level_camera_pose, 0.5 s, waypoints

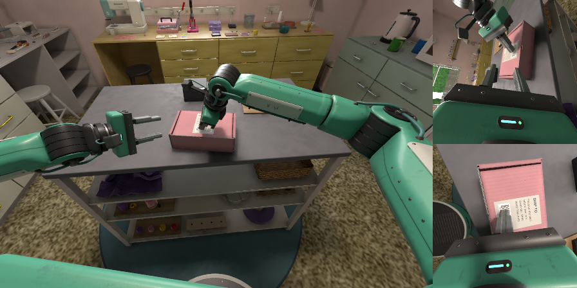R -51 409 499, -35 90 25, 10 -23 97, 0. L -176 342 411, 70 31 64, -4 92 -40, 40. Base. Head 7 46. Camera 1301, 0 71 71, 100 0 0
R487602375465590525510477597000 L456585353570531564496592460040 B500500500 E500500

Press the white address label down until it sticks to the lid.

R487605375465590525510477597000
